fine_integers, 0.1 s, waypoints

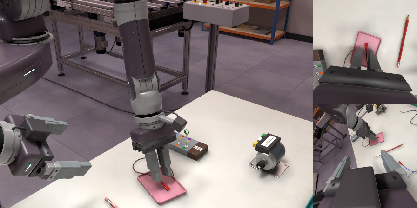R 338 -71 1041, 32 80 -51, 76 -54 -36, 94. L 463 95 886, 25 -17 -95, -55 -83 0, 21. Camera 659 -500 1397, -29 84 -46, 94 33 0
33783,-7081,104114,-20826,-8263,-8819,9400,46274,9480,88588,28919,-8671,4478,2096

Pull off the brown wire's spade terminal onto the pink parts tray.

33824,-7015,104117,-20826,-8275,-8830,9400,46118,9574,90203,28919,-8702,4512,3896
